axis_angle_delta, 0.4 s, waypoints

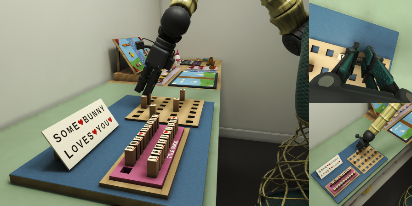R 773 -55 849, 38 -18 -91, -43 -90 0, 15. Camera 866 703 1036, -16 -94 -30, -99 16 1

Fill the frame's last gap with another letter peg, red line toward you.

position: 0.9 3.9 6.6; rotation: 0.01 -0.01 1.00 8.9; gripper: 0.8
